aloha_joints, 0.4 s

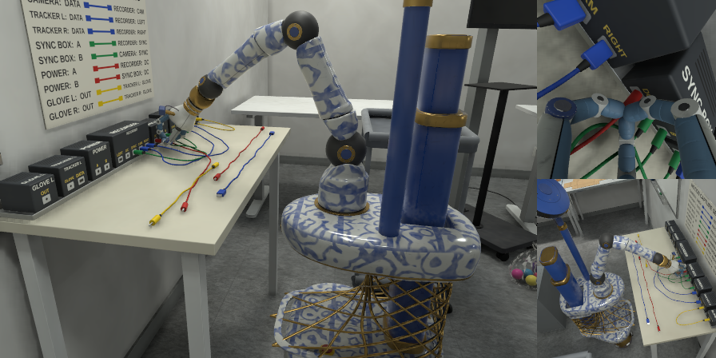R joints -1 18 -14 108 46 14 12, 649 -85 832, 70 -3 -72, 31 -89 34, 1, tips 0 -11 133, 5 2 130, -9 5 133. Torso joints 301. Base. Camera 74 1070 1156, 18 -92 -35, -98 -19 1
[-0.024, 0.320, -0.250, 1.883, 0.805, 0.250, 0.204, 0.01, 0.000, -0.011, 0.133, 0.005, 0.002, 0.130, -0.009, 0.005, 0.133, 0.301, 0.000, 0.000, 0.000]

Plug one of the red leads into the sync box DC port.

[-0.008, 0.302, -0.231, 1.908, 0.821, 0.237, 0.181, 0.00, 0.000, -0.003, 0.128, 0.001, 0.001, 0.128, 0.000, 0.000, 0.127, 0.301, 0.000, 0.000, 0.000]
